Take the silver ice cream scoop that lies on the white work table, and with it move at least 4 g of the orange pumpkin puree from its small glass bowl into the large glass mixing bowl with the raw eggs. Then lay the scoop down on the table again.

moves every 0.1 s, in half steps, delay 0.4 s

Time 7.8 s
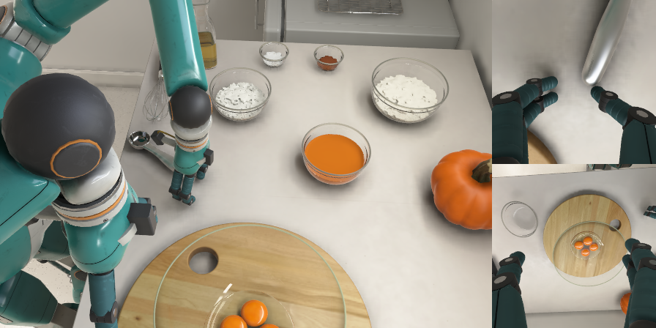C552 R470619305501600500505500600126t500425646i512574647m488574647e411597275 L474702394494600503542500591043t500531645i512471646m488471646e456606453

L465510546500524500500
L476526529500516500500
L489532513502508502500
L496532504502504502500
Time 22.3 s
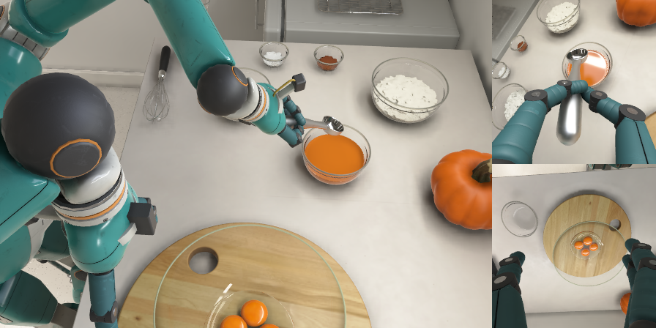C552 R470619305501600500505500600126t500425646i512574647m488574647e411597275 L525660400550576542533528410005t500516644i512509639m488480647e455605437

hold
L498504498498502504500
L498512498495502510500t500479491m500530486
L500520500493502518500
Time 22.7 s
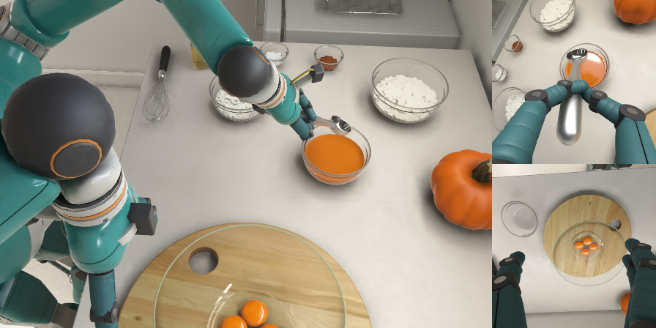C552 R470619305501600500505500600126t500425646i512574647m488574647e411597275 L528658401547579539531527409005t500516644i512509639m488480647e456606437

L500526500492504526500
L500530500490506527500
L502534500490504523500
L504546502495502516500i500505497m500531485
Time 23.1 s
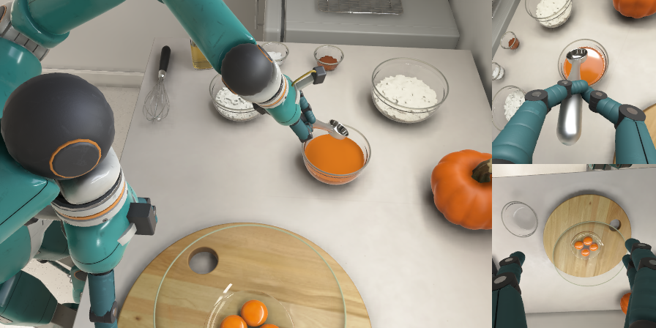C552 R470619305501600500505500600126t500425646i512574647m488574647e411597275 L528661400542583536528526408005t500516644i512509639m488480647e457608438

L504560502e514526499
L506554502e506514500
L510540503502500494500e504510500
L510528505505500484500
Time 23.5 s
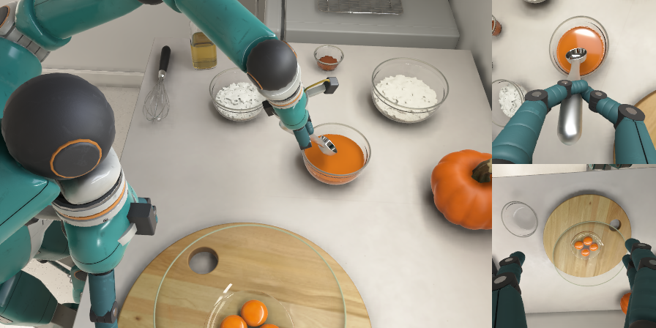C552 R470619305501600500505500600126t500425646i512574647m488574647e411597275 L528669400528591530520525405005t500516644i512509639m488480647e461615438

L508524505507500478500
L510514505510500477500
L508516503509500479500
L510518503510500477500
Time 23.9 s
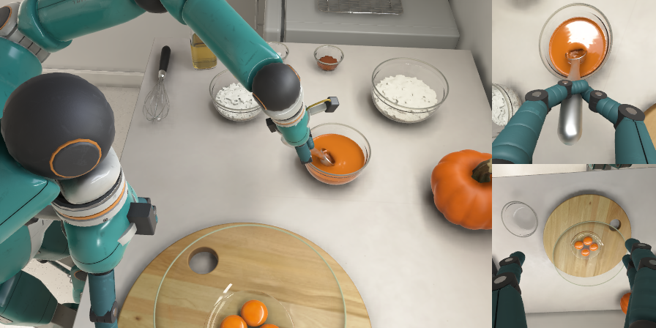C552 R470619305501600500505500600126t500425646i512574647m488574647e411598275 L530680401532589532521526406004t500516644i512509639m488480647e462617438

L512518505510500475500
L502512500512500471500
L492504495514500467500
L481490491514500467500
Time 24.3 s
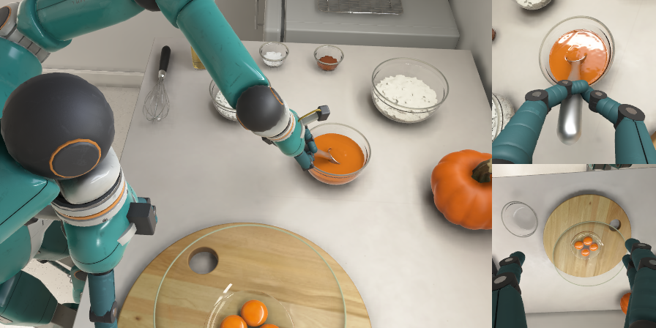C552 R470619305501600500505500600126t500425646i512574647m488574647e411597275 L532683402547580538526528408004t500516644i512509639m488480647e462616437

L475482490514500469500
L473488488514498469500
L473502488514498469500
L475506488512500473500
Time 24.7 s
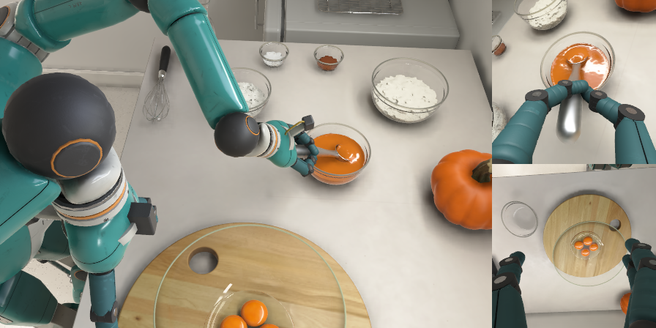C552 R470619305501600500505500600126t500425646i512574647m488574647e411597275 L531684402563563545533530411004t500516644i512509639m488481647e460614433

L481506491510500477500
L486504495507500482500
L492504497507500488500t500479491m500532484
L496502500
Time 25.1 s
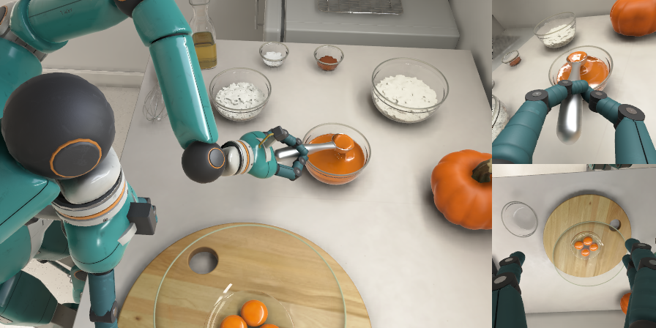C552 R470619305501600500505500600126t500425646i512574647m488574647e411597275 L526683399575543550540531414004t500516644i512509639m488481647e457613425

hold
hold
hold
hold
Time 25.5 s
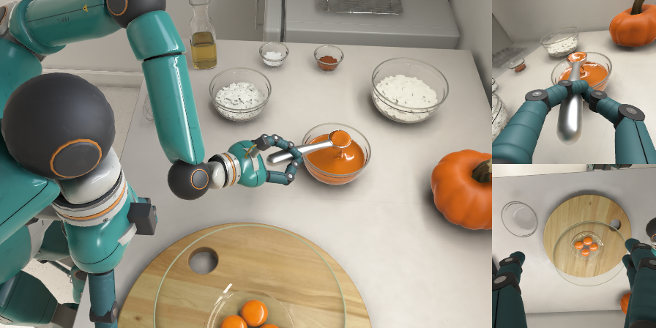C552 R470619305501600500505500600126t500425646i512574647m488574647e411597275 L524683399579533552543530415005t500517645i512509639m488481647e457615420

hold
hold
hold
hold
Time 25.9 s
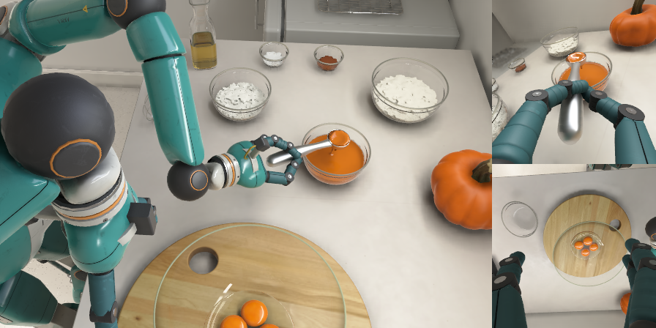C552 R470619305501600500505500600126t500425646i512574647m488574647e411597275 L524683399579533552543530415005t500517645i512509639m488481647e457614420

hold
hold
hold
hold
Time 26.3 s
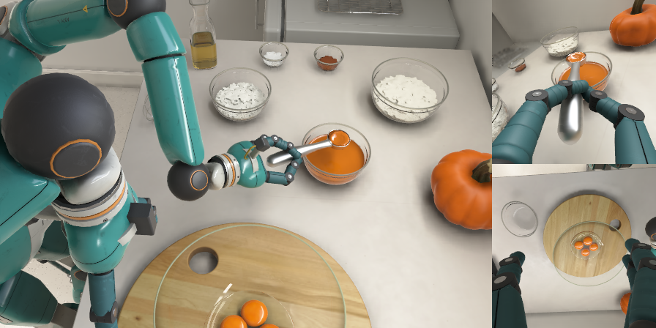C552 R470619305501600500505500600126t500425646i512574647m488574647e411597275 L524683399579533552543530415005t500517645i512509639m488481647e457614420

hold
hold
hold
hold
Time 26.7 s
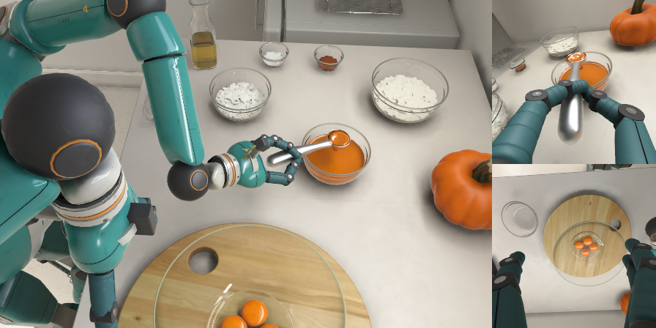C552 R470619305501600500505500600126t500425646i512574647m488574647e411597275 L524683399579533552543530415005t500517645i512509639m488481647e457614420

hold
hold
hold
hold
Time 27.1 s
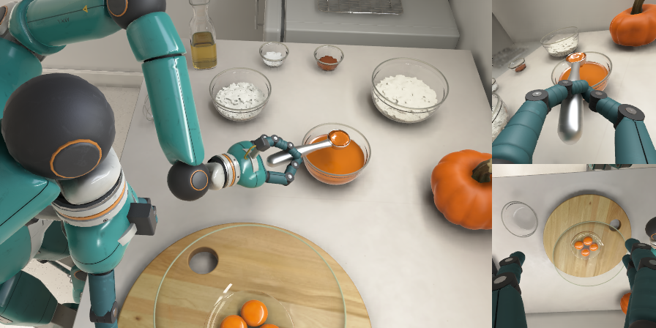C552 R470619305501600500505500600126t500425646i512574647m488574647e411597275 L524683399579533552543530415005t500517645i512509639m488481647e457614420

hold
hold
hold
hold
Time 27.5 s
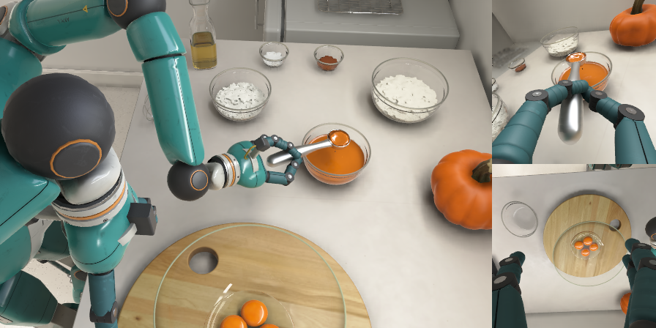C552 R470619305501600500505500600126t500425646i512574647m488574647e411597275 L524683399579533552543530415005t500517645i512509639m488481647e457614420

hold
hold
hold
hold
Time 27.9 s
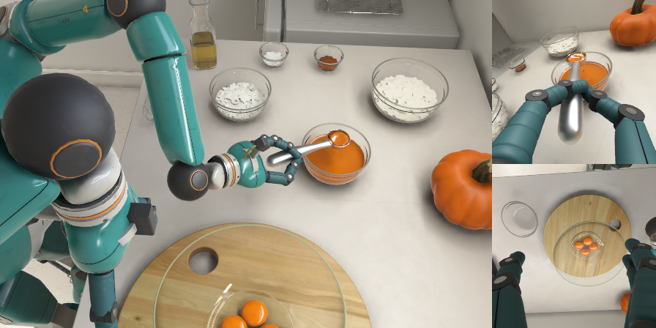C552 R470619305501600500505500600126t500425646i512574647m488574647e411597275 L524683399579533552543530415005t500517645i512509639m488481647e457614420

hold
hold
hold
hold
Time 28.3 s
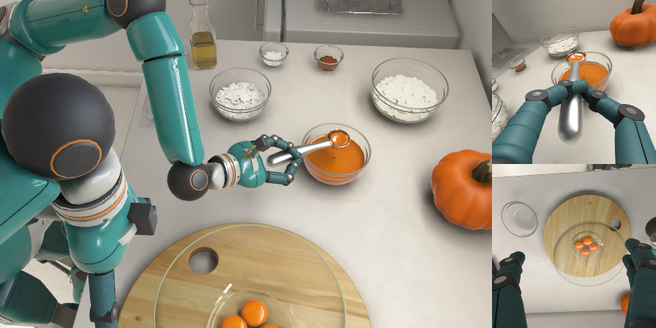C552 R470619305501600500505500600126t500425646i512574647m488574647e411597275 L524683399579533552543530415005t500517645i512509639m488481647e457614420

hold
Lt500480491m500532483
hold
hold
